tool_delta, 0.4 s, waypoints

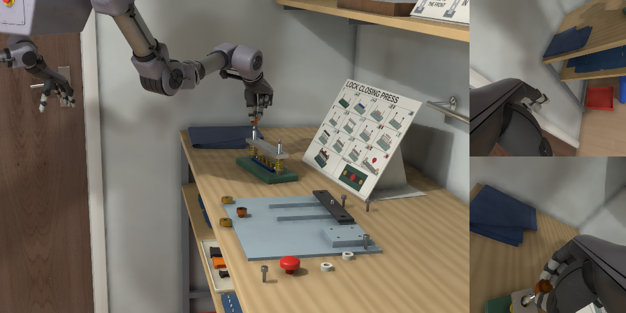R 67 434 2020, 2 100 3, 34 -4 94, 17, tips 15 31 124, 22 63 125, 5 63 125, -12 43 56, -28 40 51. L -562 415 2057, 0 100 0, -61 0 -79, 96, tips 15 12 123, 26 -105 124, 5 -106 125, -16 -106 122, -40 -102 103. Base. Camera 589, 0 27 96, 100 -1 0

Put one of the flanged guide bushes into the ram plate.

R500498506500501500485t503526490i499487496m500487494r500499500l500500500 Lt500500500
